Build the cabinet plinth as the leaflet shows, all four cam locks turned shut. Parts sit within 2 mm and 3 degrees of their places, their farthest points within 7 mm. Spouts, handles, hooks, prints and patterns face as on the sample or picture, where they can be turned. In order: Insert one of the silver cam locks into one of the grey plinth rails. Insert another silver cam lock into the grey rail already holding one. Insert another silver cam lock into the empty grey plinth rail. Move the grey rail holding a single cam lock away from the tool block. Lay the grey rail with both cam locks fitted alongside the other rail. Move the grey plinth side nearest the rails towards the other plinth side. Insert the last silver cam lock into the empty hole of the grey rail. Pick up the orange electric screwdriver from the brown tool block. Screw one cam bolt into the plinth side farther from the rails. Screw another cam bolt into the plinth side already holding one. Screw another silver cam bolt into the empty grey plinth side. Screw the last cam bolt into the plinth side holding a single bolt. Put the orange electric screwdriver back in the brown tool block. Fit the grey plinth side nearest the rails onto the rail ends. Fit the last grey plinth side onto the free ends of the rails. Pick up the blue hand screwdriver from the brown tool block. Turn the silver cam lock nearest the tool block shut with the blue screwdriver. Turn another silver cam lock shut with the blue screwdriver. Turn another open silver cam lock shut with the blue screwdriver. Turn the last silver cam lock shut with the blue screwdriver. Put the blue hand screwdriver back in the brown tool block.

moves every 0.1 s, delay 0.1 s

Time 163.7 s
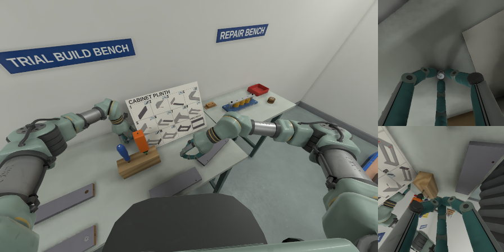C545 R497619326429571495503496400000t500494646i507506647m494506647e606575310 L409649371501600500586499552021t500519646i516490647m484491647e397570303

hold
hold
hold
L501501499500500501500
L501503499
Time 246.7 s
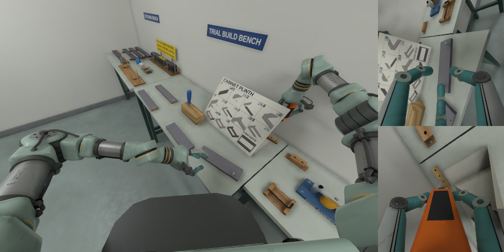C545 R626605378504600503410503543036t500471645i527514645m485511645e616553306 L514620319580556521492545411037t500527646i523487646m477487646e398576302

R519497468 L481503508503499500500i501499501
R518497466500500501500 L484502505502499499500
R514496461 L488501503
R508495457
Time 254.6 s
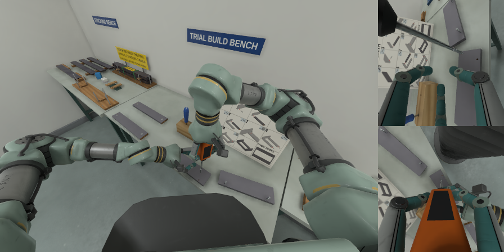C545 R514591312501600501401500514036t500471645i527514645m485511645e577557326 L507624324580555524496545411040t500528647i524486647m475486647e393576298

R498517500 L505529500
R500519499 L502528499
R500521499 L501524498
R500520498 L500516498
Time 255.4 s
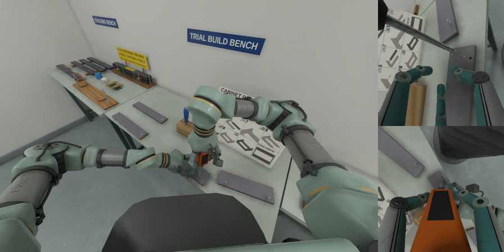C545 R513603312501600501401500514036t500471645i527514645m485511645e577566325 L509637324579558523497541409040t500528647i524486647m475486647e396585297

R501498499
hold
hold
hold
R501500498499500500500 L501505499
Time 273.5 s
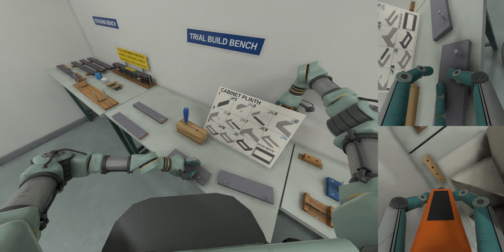C545 R624611380501600501401501514036t500471645i527514645m486511645e614557309 L509645325578558523497541409031t500521644i523487646m481487645e397591295

hold
R499495498
R500489498
R501483496
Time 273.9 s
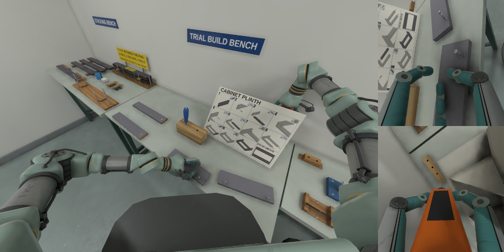C545 R624611379502600501401501514036t500471645i527514645m486511645e614556309 L509645325578558523497541409031t500521644i523487646m481487645e397591295

R504479494
R510483488
R517488483
R523493479501500499500
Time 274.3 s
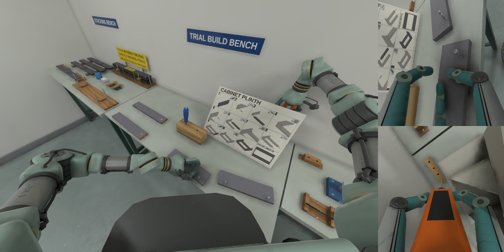C545 R626606378502600501401501514036t500471645i527514645m486511645e617554306 L509645324578558523497541409031t500521644i523487646m481487645e397591295

R526496477
R527497476
R528498476
R528497475
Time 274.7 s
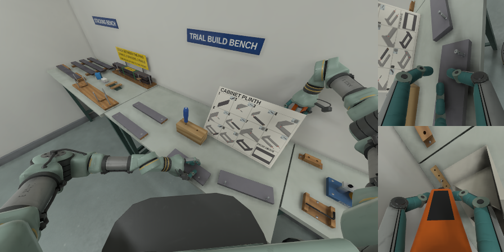C545 R634605372502600502401502514036t500471645i527514645m486511645e622554301 L509645324578558523497541409031t500521644i523487646m481487645e397591295

R528497474501500499500
R526496469
R523496464
R515495456500500500500i461474472m536481469
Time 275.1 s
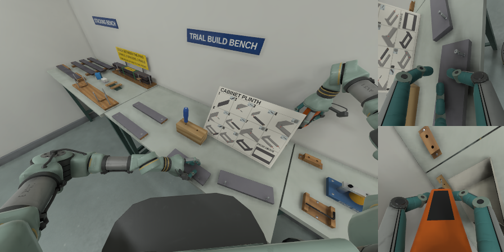C545 R643605364503600503401503514036t500471645i527514645m486511645e629554293 L509645324578558523497541409031t500521644i523487646m481487645e397591295

R506494450
R497492446
R488490445
R475484449499500501500
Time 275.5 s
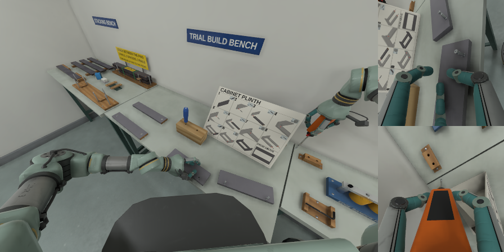C545 R646604347503600503401503514036t500471645i528514645m486511645e640554273 L509645325578558523497541409031t500521644i523487646m481487645e397591295

R460477456499500502500
R445470464499500503500
R435466470499500504500
R427466476500500504500
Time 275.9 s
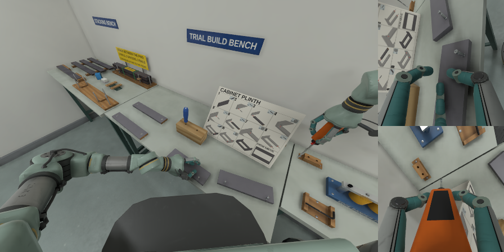C545 R634598334501600503401501514036t500471645i528514645m486511645e644552263 L509645325578558523497541409031t500521644i523487646m481487645e397591295

R422468482501500505500
R419472488501500505500
R417476494502500505500
R416481500503500504500
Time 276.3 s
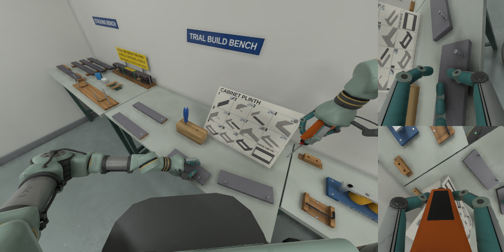C545 R613589329498600504401497514036t500471645i528514645m486511645e643551265 L509645325578558523497541409031t500521644i523487646m481487645e397591295

R414485505503500504500
R414490509504500504500
R414495511504500503500
R415499513504500503500
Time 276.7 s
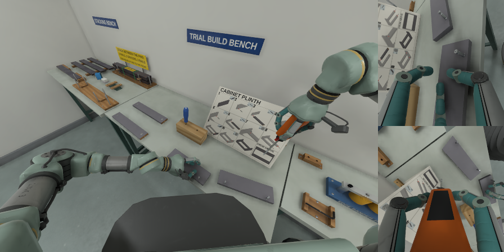C545 R587585329494600507401493514036t500471645i528514645m486511645e637552280 L509645325578558523497541409031t500521644i523487646m481487645e397591295

R416503515
R416506516502500502500
R416509515502500501500
R416511514e435505555
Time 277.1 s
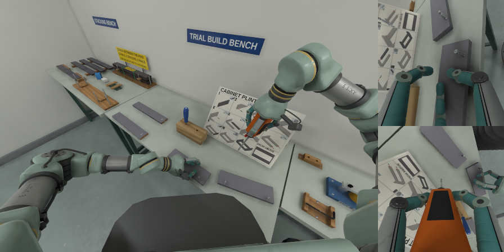C545 R560586334492599511401490514036t500471645i528514645m486511645e623555300 L509645325578558523497541409031t500521644i523487646m481487645e397591295

R417513513501500499500e432503550
R417514512500500499500e427501545
R417515510499500498500
R417516508498500498500
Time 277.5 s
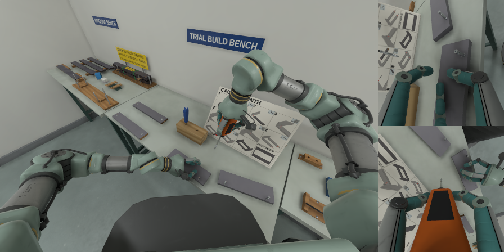C545 R530591339493599512401491514036t500471645i528514645m486511645e596557320 L509645324578558523497541409031t500521644i523487646m481487645e398591295

R417517505497499497500e420499528
R417518502495499497500e417498522
R418517500495500497500e415499516
R422517498494500497500
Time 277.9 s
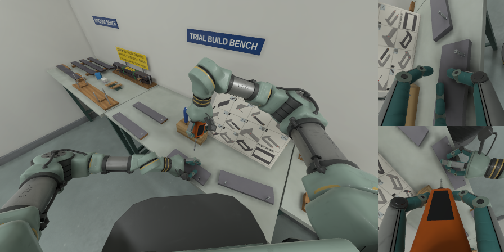C545 R507596341496600508401495514036t500471645i528514645m486511645e576557327 L509645324579557523497541409031t500521644i523487646m481487645e398592295

R429515497495500497500
R444512497496500497500
R459508497497500498500
R477504498
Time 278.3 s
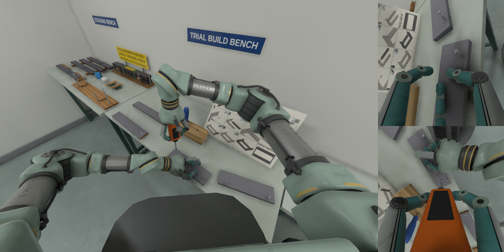C545 R484601340500600502401500514036t500471645i528514645m486511645e552556329 L510644324579557523497541409031t500521644i523487646m481487645e398591295

hold
R498499499
hold
hold
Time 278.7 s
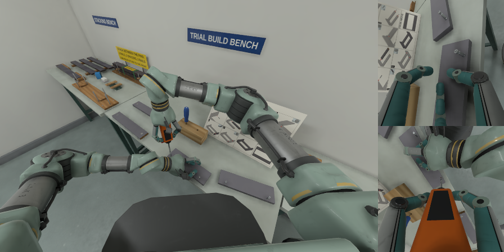C545 R478603340501600500401501514036t500471645i528514645m486511645e545557328 L510644324579557523497541409031t500521644i523487646m481487645e398591295

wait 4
R503498499
R504498500
hold
hold
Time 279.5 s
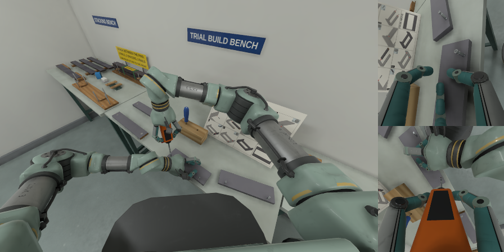C545 R478603340501600500401501514036t500471645i528514645m486511645e546557328 L510644324579557523497541409031t500521644i523487646m481487645e398591295

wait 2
R502500498
R503503497
R503504497
R503504498
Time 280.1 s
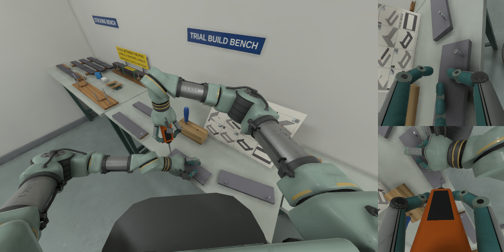C545 R479603340501600500401501514036t500471645i528514645m486511645e546557329 L510644324579557523497541409031t500521644i523487646m481487645e398591295

R502503499
R502502499
R501502499
R501502499
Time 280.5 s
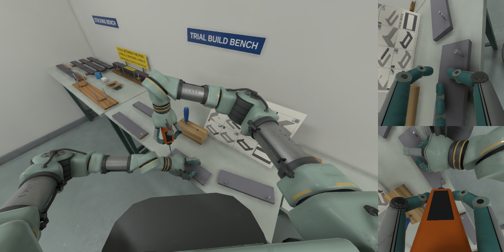C545 R479605340501600500401501514036t500471645i528514645m486511645e547559328 L510644324579557523497541409031t500521644i523487646m481487645e398591295

hold
hold
hold
hold
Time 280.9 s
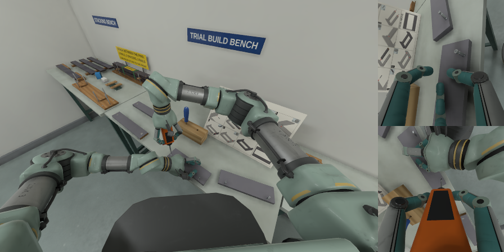C545 R479606340501600500401501514036t500471645i528514645m486511645e547559328 L510644324579557523497541409031t500521644i523487646m481487645e398591295

R501499499
R501500500
R502502500
hold
R502501500
R501501500
